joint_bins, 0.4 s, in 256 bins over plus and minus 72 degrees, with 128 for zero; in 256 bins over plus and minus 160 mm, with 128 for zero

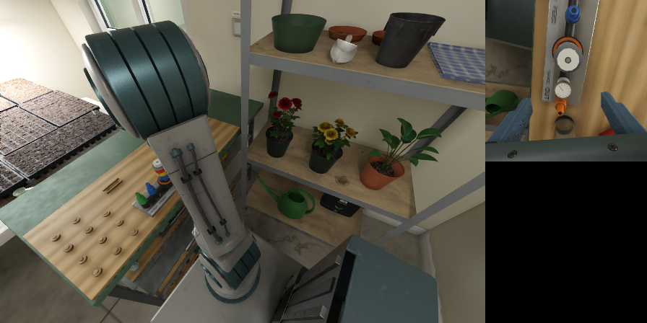R joints 7 8 -14 108 2 64 49, 456 -145 1027, 0 0 -100, 95 32 0, 85. Torso joints 449. Base. Camera -33 85 1458, 37 -55 -75, -83 -56 0

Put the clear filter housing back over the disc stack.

141 134 133 121 128 129 38 197 128 128 128 128
